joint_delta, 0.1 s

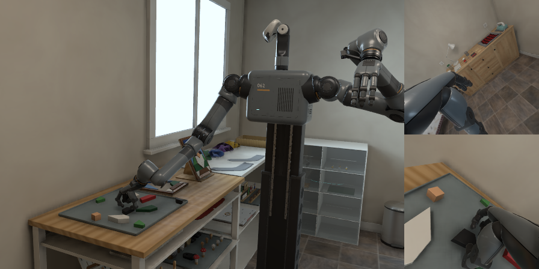R joints 16 25 -7 49 -11 -69 103, 498 -548 24, 0 0 -100, -9 -100 0, 19, tips 18 21 107, 26 71 108, 6 44 73, -13 41 65. L joints 11 73 23 129 74 -97 34, 480 371 557, 0 0 -100, -100 0 0, 96, tips 17 13 122, 29 -106 123, 6 -107 125, -18 -107 121. Torso joints 865. Base. Camera 1663 438 603, -87 -46 -15, -47 88 3

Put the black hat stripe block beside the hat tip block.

R510497495475498516508499t500500501i500501501m500500502r500499502 B500500500
